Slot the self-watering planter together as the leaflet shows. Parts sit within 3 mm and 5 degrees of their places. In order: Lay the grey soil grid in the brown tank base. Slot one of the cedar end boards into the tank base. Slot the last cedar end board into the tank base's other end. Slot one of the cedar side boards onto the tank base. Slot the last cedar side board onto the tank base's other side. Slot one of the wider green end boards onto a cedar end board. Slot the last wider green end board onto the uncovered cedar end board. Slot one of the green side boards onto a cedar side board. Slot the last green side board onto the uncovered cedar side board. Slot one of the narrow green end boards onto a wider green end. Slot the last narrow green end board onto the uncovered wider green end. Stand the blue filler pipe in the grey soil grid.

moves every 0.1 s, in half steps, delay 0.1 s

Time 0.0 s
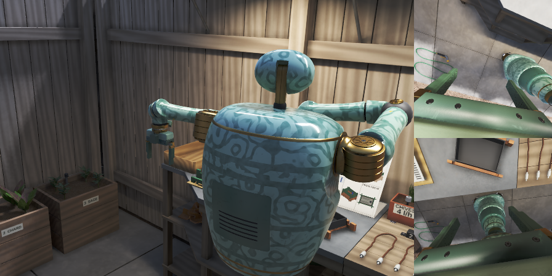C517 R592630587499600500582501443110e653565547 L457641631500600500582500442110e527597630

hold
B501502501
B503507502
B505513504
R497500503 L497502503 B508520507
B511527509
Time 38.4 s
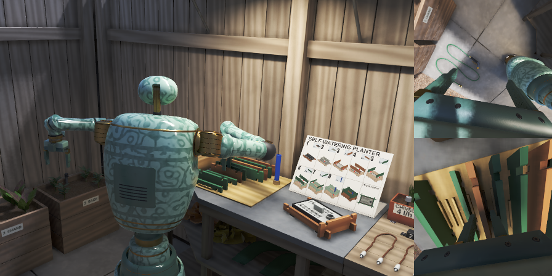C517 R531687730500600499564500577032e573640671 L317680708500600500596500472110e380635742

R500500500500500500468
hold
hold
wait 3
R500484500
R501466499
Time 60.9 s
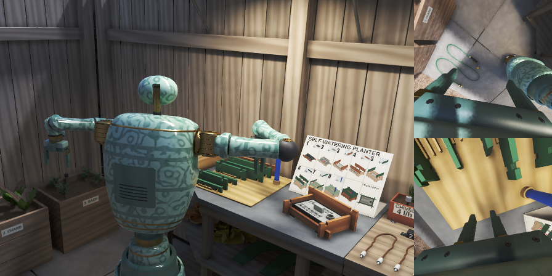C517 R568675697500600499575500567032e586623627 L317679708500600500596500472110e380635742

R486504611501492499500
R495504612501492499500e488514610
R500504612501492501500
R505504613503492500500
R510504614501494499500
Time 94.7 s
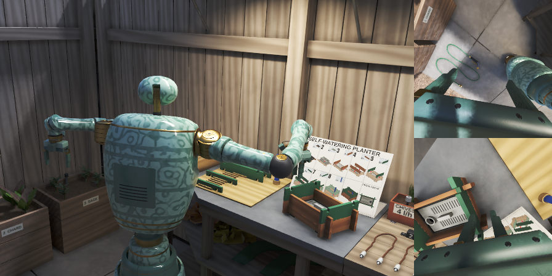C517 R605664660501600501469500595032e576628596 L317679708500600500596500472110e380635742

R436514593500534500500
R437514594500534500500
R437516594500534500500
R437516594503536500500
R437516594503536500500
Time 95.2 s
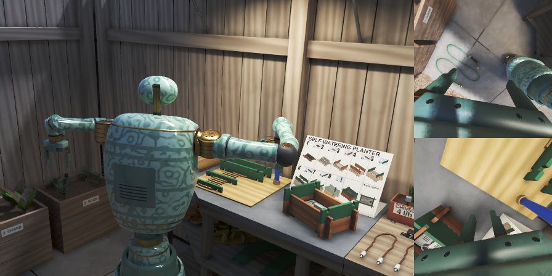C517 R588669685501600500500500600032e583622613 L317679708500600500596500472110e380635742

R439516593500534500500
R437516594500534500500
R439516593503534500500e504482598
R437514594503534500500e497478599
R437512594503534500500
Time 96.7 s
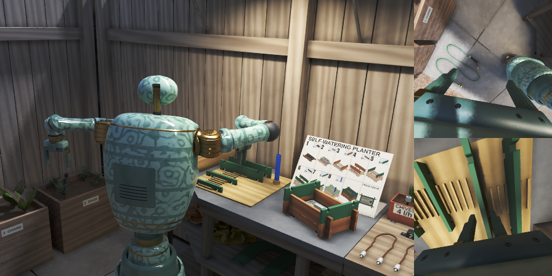C517 R552681740500600499564501577032e575617672 L317680708500600500596500472110e380635742

hold
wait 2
R501512499
R501526499
R501534499
R500530500
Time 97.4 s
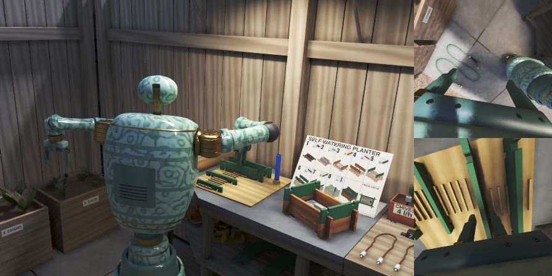C517 R552685740500600500564500577032e575619672 L317680708500600500596500472110e380635742

R500522500
R501516499
hold
R500504500
R499500499
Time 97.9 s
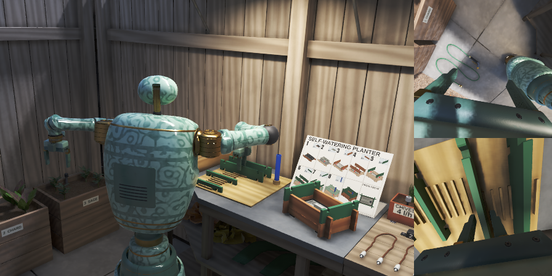C517 R552690740500600500564500577032e575621672 L317679708500600500596500472110e380635742

R499500499503500500468
hold
R501498499500500500500
hold
hold
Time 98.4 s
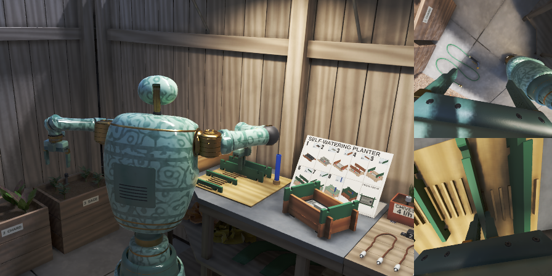C517 R552690740500600500564500577011e575621672 L317680708500600500596500472110e380635742

hold
R500484500
R501466499e503480494
R507446490e508466485
R515436478500502500500
R534438457500506500500
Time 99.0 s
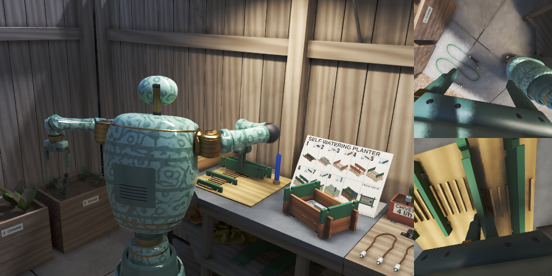C517 R553682739500600501564500577011e577616669 L317680709500600500596500472110e380635742

R552452435499508501500
R562462423499508501500
R565464420499508501500
R566462419500508500500
R568462417500508500500
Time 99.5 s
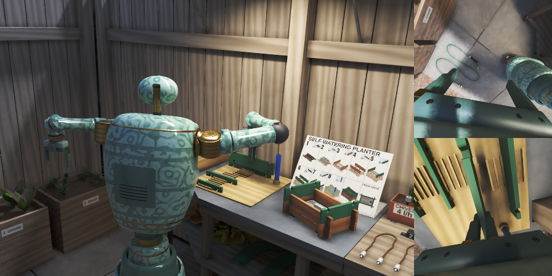C517 R567670721499600501569500572011e584614647 L317680708500600500596500472110e380635742

R568464417497508500500
R566466419497508500500
R566464419499508499500
R568464417500508500500
R568464417500508500500
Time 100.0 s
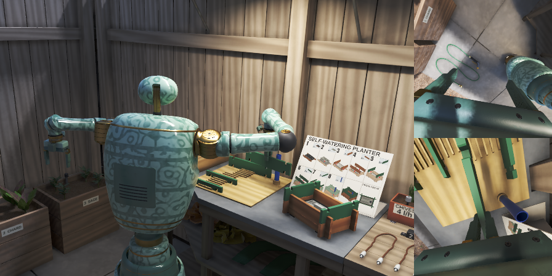C517 R585661700500600501574499567011e586617626 L317680708500600500596500472110e380635742

R566466419497508500500
R569474416497510500500
R571482415499510499500
R571490415499510499500
R571494415499508499500e486522458
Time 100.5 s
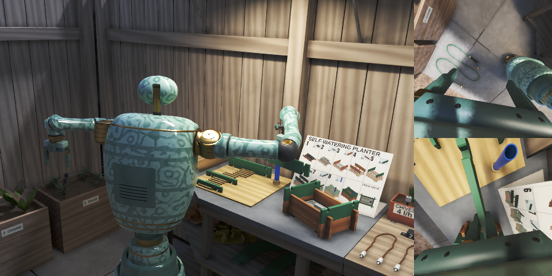C517 R602654679500600501579500561011e583622611 L317679708500600500596500472110e380635742

R572496413500508500500
R571498412500510500500
R571498412497510500500e488498467
R571496412497508500500e490486471 Le502500496
R572494411499508499500e491486478
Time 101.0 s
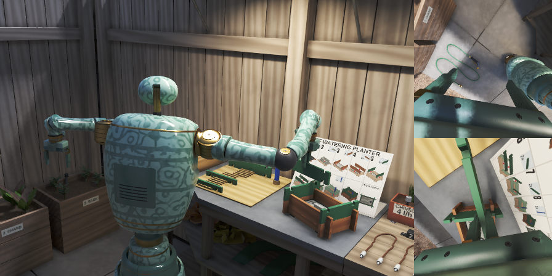C517 R621654657499600501584500555011e580624602 L318679708500600500596500472110e380635741

R570496413499510499500e493490484 Le499502501
R569496416499510499500
R564500422499508499500
R550506439499506499500
R534512457
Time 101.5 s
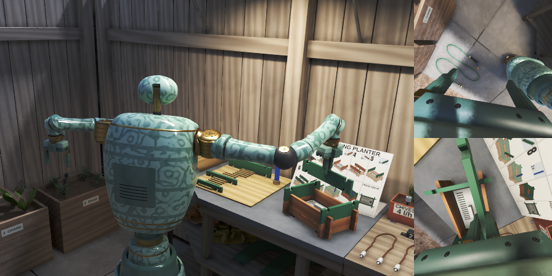C517 R638653636499600501588500548011e579623601 L318679708500600500596500472110e380635742

R519514477497502497500
R510512488499502499500
R504506493
hold
hold
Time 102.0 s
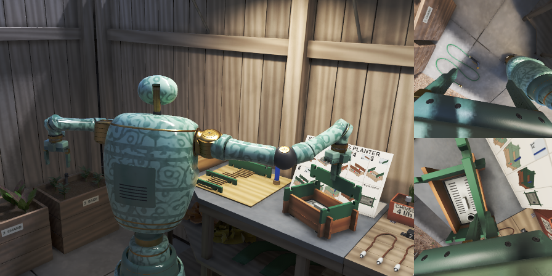C517 R642656631500600500588500547011e579623601 L318679708500600500596500472110e380635742

hold
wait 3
R501512501501500499500
R501526501
R500530500
R500528500
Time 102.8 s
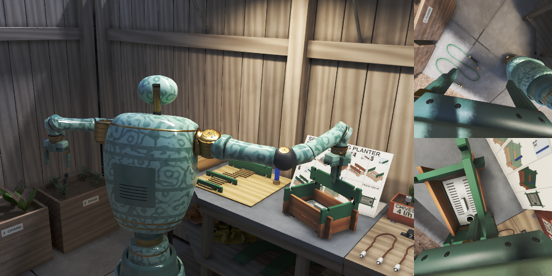C517 R642661631500600501588499547011e579624600 L318679708500600500596500472110e380635742

R500524500
R500520500
R499516499
R499516499
R499518499
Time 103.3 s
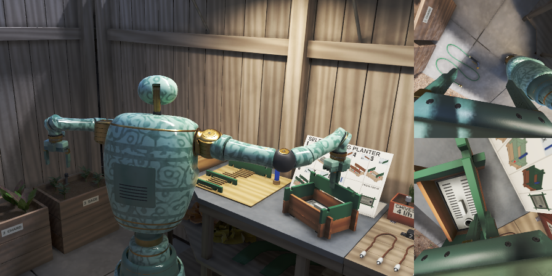C517 R642666631500600501588499547011e578625599 L317679708500600500596500472110e380635742

R500516500
R500510500
hold
hold
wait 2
R500502500500500500511
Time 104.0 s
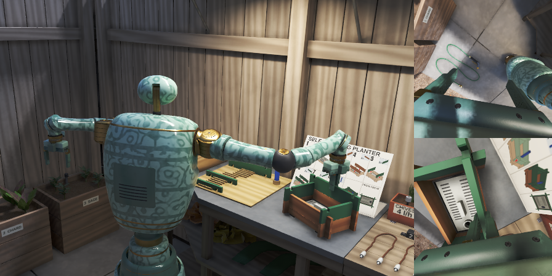C517 R642668631501600501588499547011e578626598 L317680708500600500596500472110e380635742

R500496500
R500480500e501504504
R497460500
R490446504
R479442506500498500510
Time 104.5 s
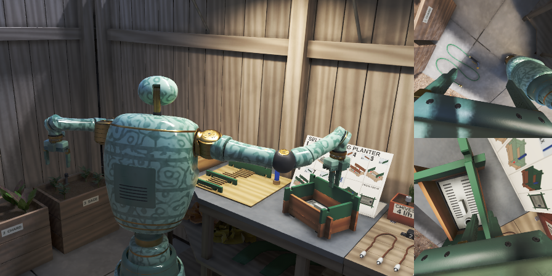C517 R641661632501600501588499547022e578625599 L317679708500600500596500472110e379635742

R451460515
R426484526500496500500
R405500534500494500500e473504451
R397508539500492503500e473506457
R395512540500492503500e476502462
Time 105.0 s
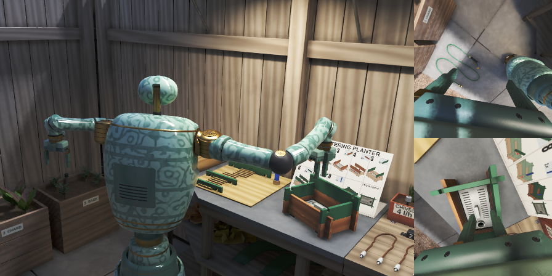C517 R622657639502600501586498551032e573625589 L317679708500600500596500472110e380635742

R397516542500494503500e481504474
R396516547501494501500
R399516550501492501500
R402514556500492503500e504492504
R402518559501492504500e512494516
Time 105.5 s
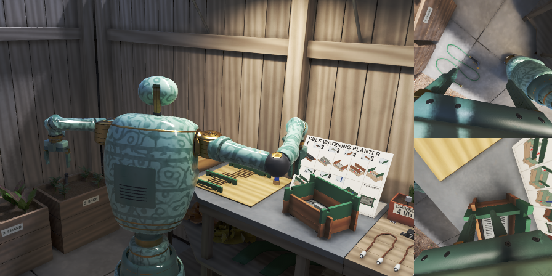C517 R596661651502600500583498556032e570624585 L317679708500600500596500472110e379635742

R407518568501492504500e522494529
R414518572501492501500e530492546
R419518581501492501500e537490564
R426518585501490501500e541490579
R435520591500490503500e543492593
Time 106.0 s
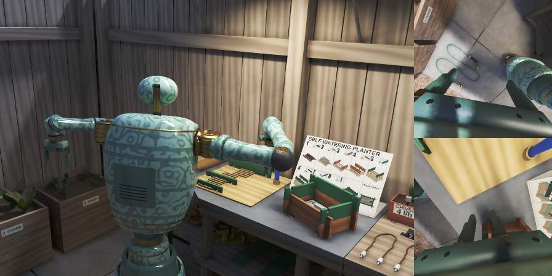C517 R574665670501600500578499562032e578622599 L317679708500600500596500472110e380635742

R444520599501492501500
R454518603501492501500
R462518606501492501500
R472518608501492501500
R479518610501492501500
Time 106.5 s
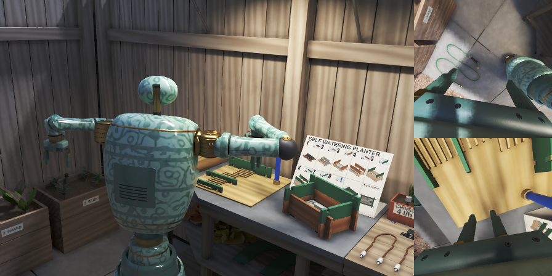C517 R564670696500600500574500568032e586621628 L317680708500600500596500472110e380635742

R486516614501492499500e496496613
R493516616501492499500
R499516613503492500500
R503516612503492500500
R506514612501492499500
